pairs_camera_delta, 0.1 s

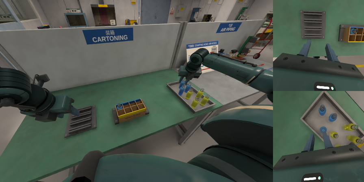R 320 -67 622, 8 48 88, 97 15 -18, 29. L -274 93 368, -5 48 87, 99 -10 11, 50. Base. Head -23 41. Camera 497, 0 -75 -66

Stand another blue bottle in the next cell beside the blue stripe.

R: position x=+18 y=+5 z=+14 rotation rx=+0.0 ry=+1.4 rz=+0.8 | L: position x=+0 y=+0 z=+0 | base forward=+0 left=+0 turn_left=+0.0 | head pan=+0.1 tilt=+0.0
